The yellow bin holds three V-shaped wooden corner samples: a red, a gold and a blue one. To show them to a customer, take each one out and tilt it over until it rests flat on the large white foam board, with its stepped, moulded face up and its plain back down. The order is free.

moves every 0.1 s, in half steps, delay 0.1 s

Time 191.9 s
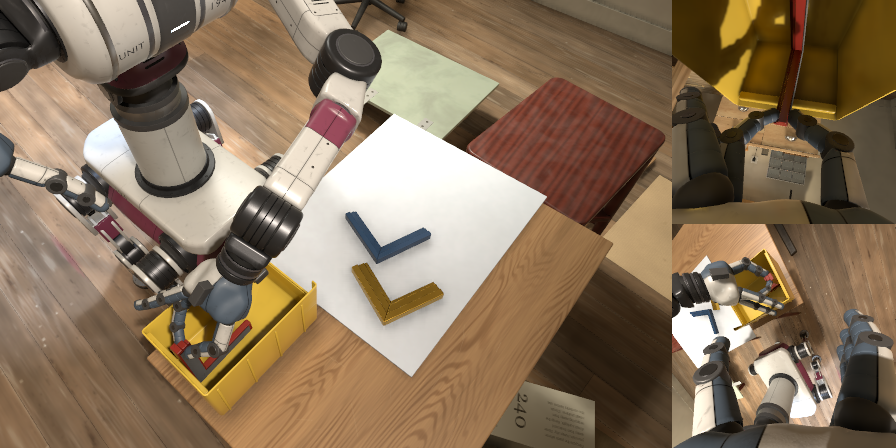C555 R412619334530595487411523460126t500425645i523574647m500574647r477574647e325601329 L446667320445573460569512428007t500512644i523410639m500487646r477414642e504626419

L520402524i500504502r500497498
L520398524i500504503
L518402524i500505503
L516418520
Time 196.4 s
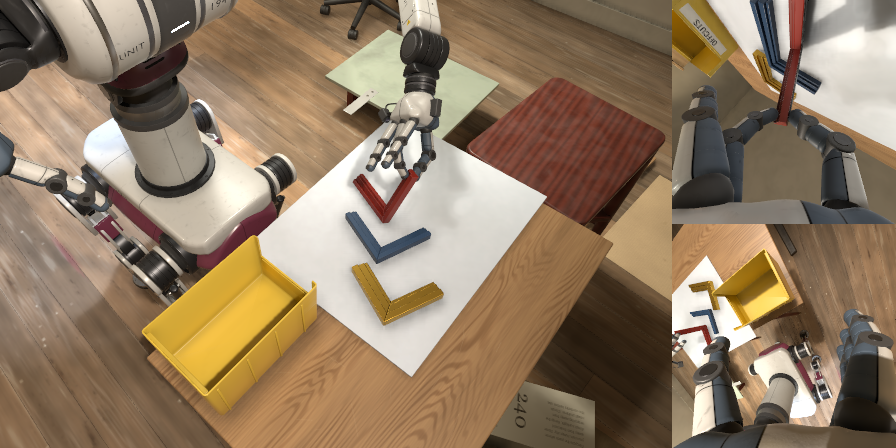C555 R412619334530595487411523460126t500425645i523574647m500574647r477574647e325601329 L535678408488556418578556527012t500515644i523421646m500485647r477414642e529621531

L516516512t500513500i500488493m500488500r500493495
L522524516t500515501i500486492m500486500r500491494
L526534518i500484490r500487490
L526542518i500487491
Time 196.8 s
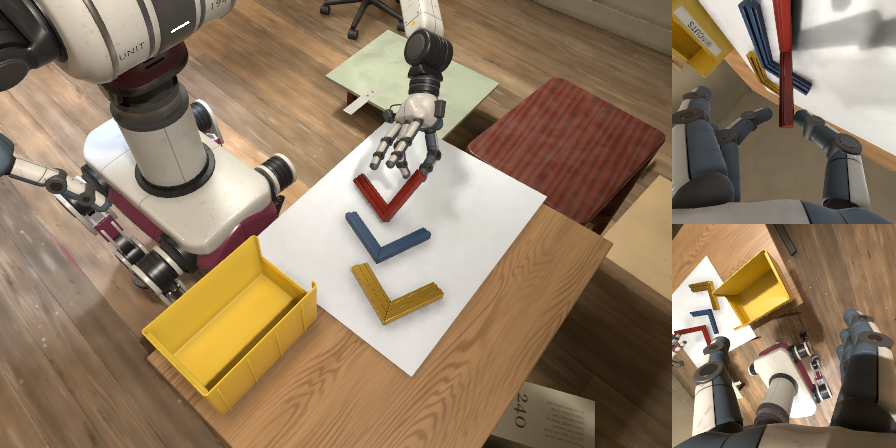C555 R412619334530595487411523460126t500425645i523574647m500574647r477574647e325601329 L538683411488556418578556527034t500526645i523411639m500474647r477410639e529622532

L522546516502498500500i500490492r500493495
L518548512i500494495r500495496
L514542508500500500500i500497497
L512536508i500496496r500495495
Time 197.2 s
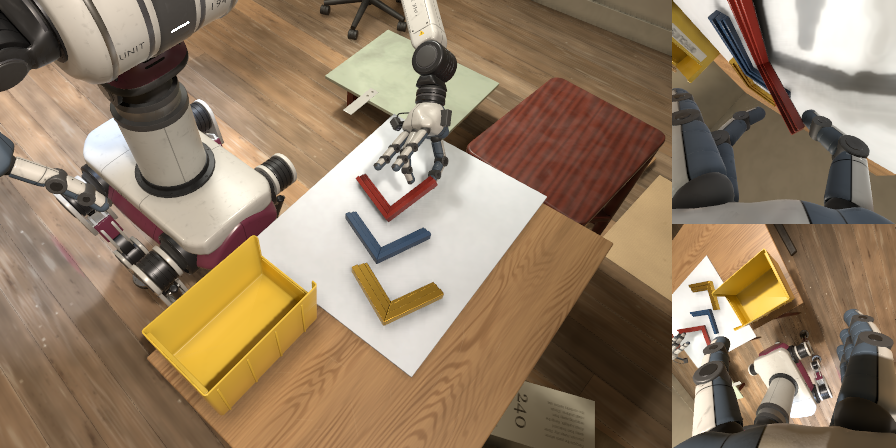C555 R412619334530595487411523460126t500425645i523574647m500574647r477574647e326601329 L543692414488557418578556528043t500531645i523401632m500470647r477402633e528627531

L512524510
L516512510
L516506510
L516502510
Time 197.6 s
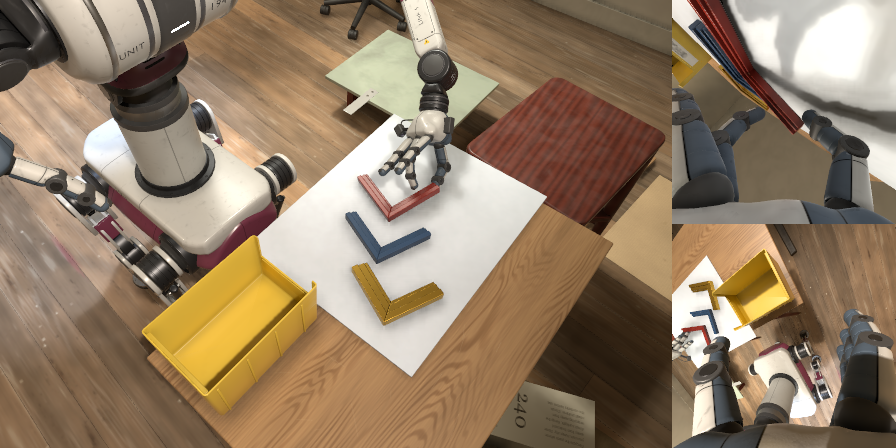C555 R412619334530595487411523460126t500425645i523574647m500574647r477574647e325601329 L546696416488556418578557528043t500531645i523400632m500470647r477398629e527629531

L512500510
L508500506
hold
L502500500
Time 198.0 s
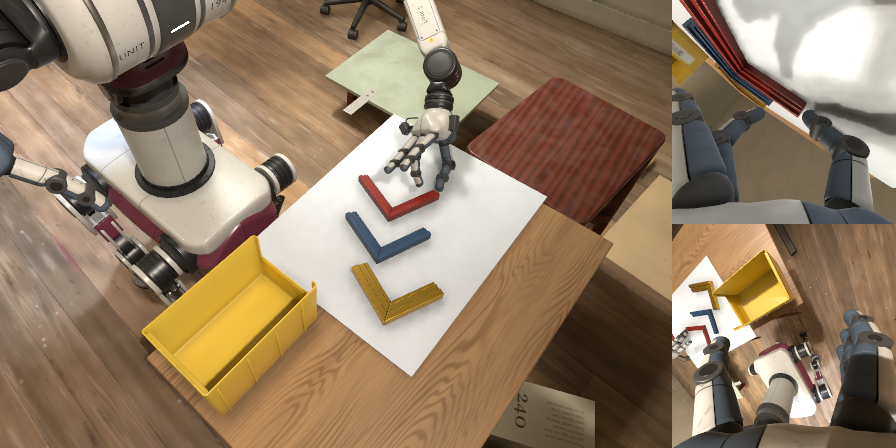C555 R412619334530595487411523460126t500425645i523574647m500574647r477574647e325601329 L548697418488556418578557528043t500531645i523400632m500470647r477398629e527629531

hold
hold
L500484504t500508500m500492500
L500462510t500509500
L498434518
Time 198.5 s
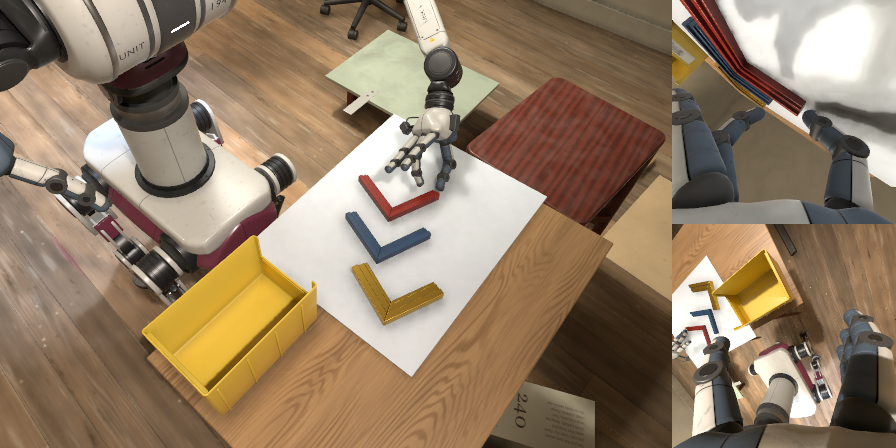C555 R412619334530595487411523460126t500425645i523574647m500574647r477574647e326601329 L548696418488556418578557528045t500532645i523400632m500469647r477398629e527628532

L496416526
L487404532
L479402536
L477404536
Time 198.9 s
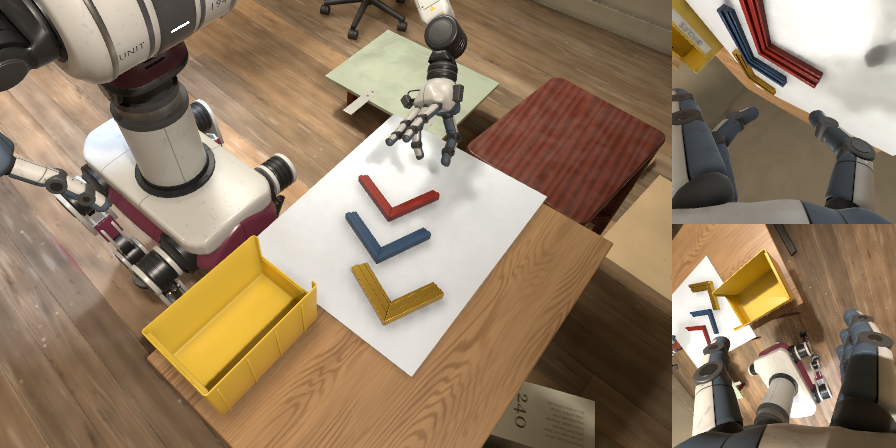C555 R412619334530595487411523460126t500425645i523574647m500574647r477574647e326601329 L547676424489557418578556528059t500539645i523400632m500463647r477398629e524612542

L477412534
L484434526
L490458516
L496482506
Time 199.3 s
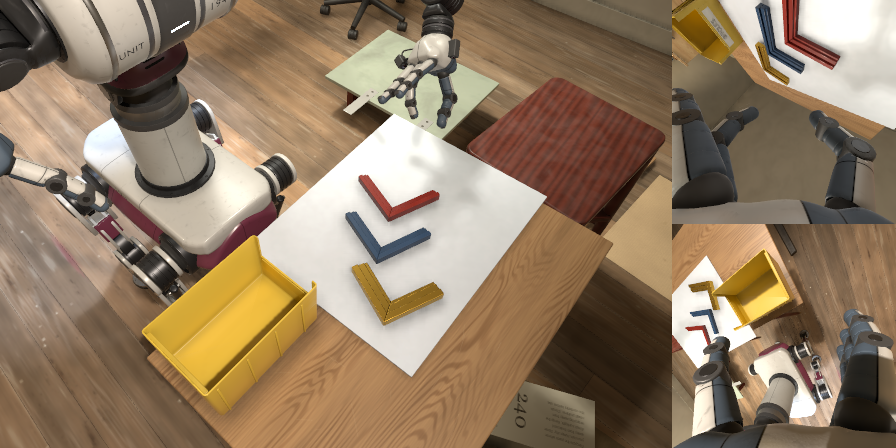C555 R412619334530595487411523460126t500425645i523574647m500574647r477574647e325601329 L543660431489557418578556528059t500540645i523400632m500462647r477398629e519602548

L498494502
hold
hold
hold
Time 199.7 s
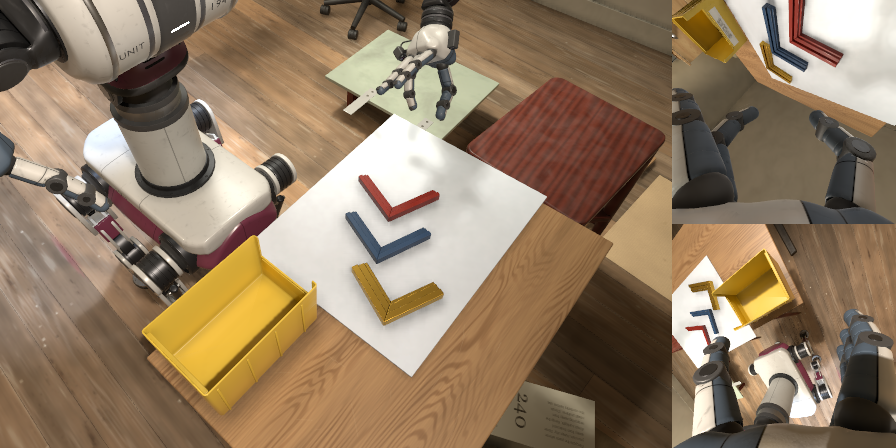C555 R412619334530595487411523460126t500425645i523574647m500574647r477574647e326601329 L542658431488556418578556528059t500540645i523400632m500462647r477398629e519601549

hold
hold
hold
hold
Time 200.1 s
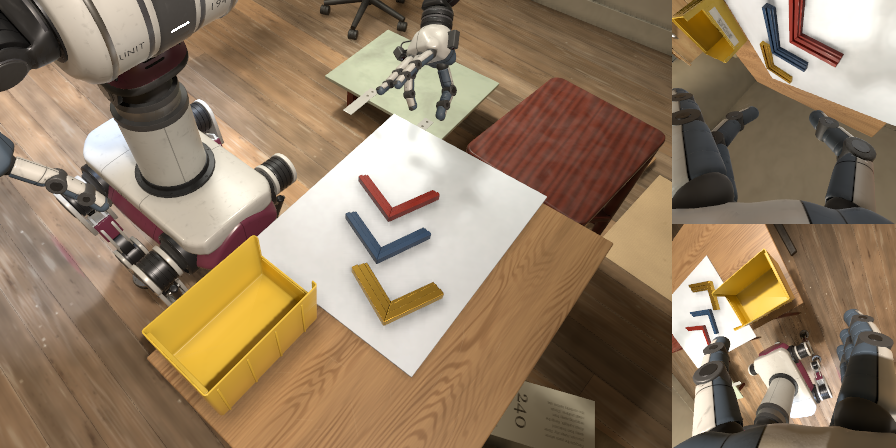C555 R412619334530595487411523460126t500425645i523574647m500574647r477574647e326601329 L542658431488556418578556528059t500540645i523400632m500462647r477398629e519601548

hold
hold
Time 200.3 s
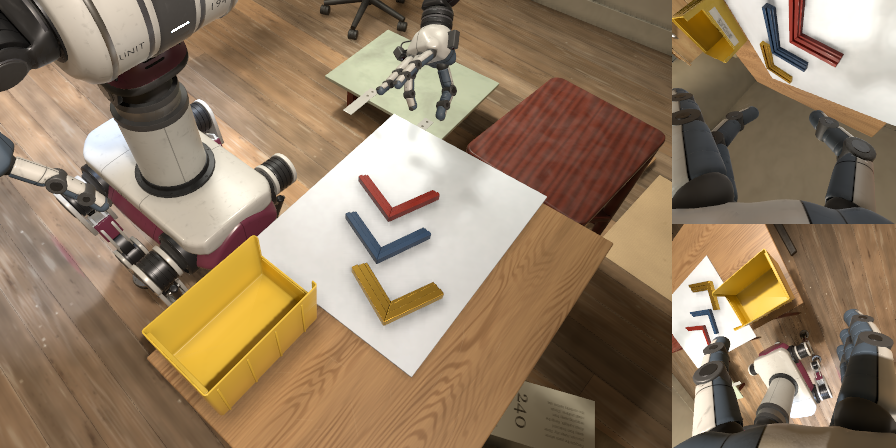C555 R412619334530595487411523460126t500425645i523574647m500574647r477574647e326601329 L542659431488556418578556528059t500540645i523400632m500462647r477398629e519601548

hold
hold
hold
hold
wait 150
done
